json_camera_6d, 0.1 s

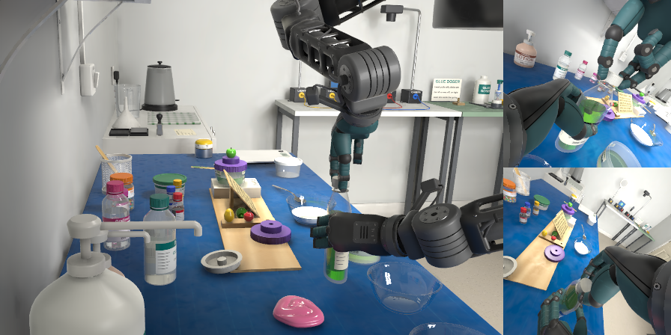R 159 22 920, -4 97 25, 6 -25 97, 23, tips 14 23 124, 24 61 125, 6 61 125, -10 43 55. L 156 116 940, -11 22 97, 99 12 8, 33, tips 17 -23 124, 21 -71 125, 4 -71 125, -12 -69 121. Base. Camera 433, 3 -97 -25
{"right": {"position": [0.159, 0.022, 0.920], "rotation": [-0.997, -0.051, 0.054, 0.065, -0.251, 0.966], "gripper": 0.023, "thumb": [0.014, 0.023, 0.124], "index": [0.024, 0.061, 0.125], "middle": [0.006, 0.061, 0.125], "ring": [-0.010, 0.043, 0.055]}, "left": {"position": [0.156, 0.116, 0.940], "rotation": [0.093, -0.968, 0.232, 0.990, 0.115, 0.082], "gripper": 0.033, "thumb": [0.017, -0.023, 0.124], "index": [0.021, -0.071, 0.125], "middle": [0.004, -0.071, 0.125], "ring": [-0.012, -0.069, 0.121]}, "base": [0.000, 0.000, 0.000]}

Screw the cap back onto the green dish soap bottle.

{"right": {"position": [0.159, 0.024, 0.920], "rotation": [-0.997, -0.050, 0.053, 0.064, -0.251, 0.966], "gripper": 0.008, "thumb": [0.015, 0.037, 0.121], "index": [0.023, 0.056, 0.123], "middle": [0.006, 0.055, 0.123], "ring": [-0.010, 0.043, 0.055]}, "left": {"position": [0.156, 0.115, 0.939], "rotation": [0.094, -0.968, 0.231, 0.990, 0.116, 0.083], "gripper": 0.018, "thumb": [0.017, -0.058, 0.112], "index": [0.021, -0.053, 0.120], "middle": [0.005, -0.057, 0.120], "ring": [-0.012, -0.066, 0.120]}, "base": [0.000, 0.000, 0.000]}
